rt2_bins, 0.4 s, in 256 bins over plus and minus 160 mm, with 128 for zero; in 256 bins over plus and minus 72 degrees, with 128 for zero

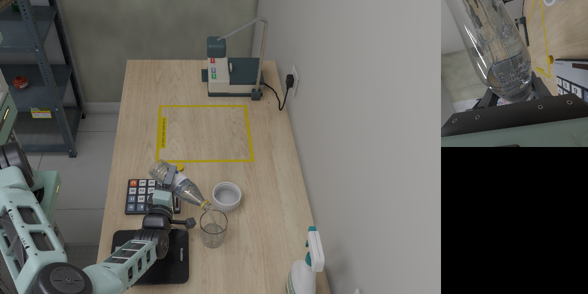R 614 -4 137, 24 97 -2, 2 -2 -100, 58. Camera 661 -760 1107, 7 67 -74, 100 -6 5

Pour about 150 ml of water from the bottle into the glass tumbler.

0 128 128 130 129 128 128 130
